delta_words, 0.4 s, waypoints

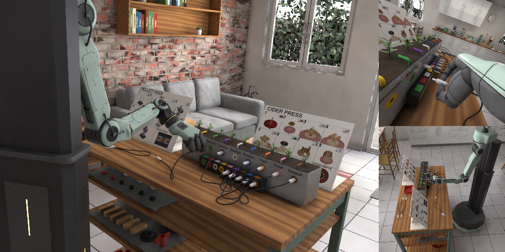R 71 524 1412, 41 91 5, 63 -24 -74, 0, tips 23 41 129, 25 67 129, 8 54 75, -14 52 67. Base. Camera 1468, 2 28 96, 100 -5 0

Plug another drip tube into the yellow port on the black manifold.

R right 40 down 61 near 34 cw 1t504519490i504483489m500500500r500500500 B500500500
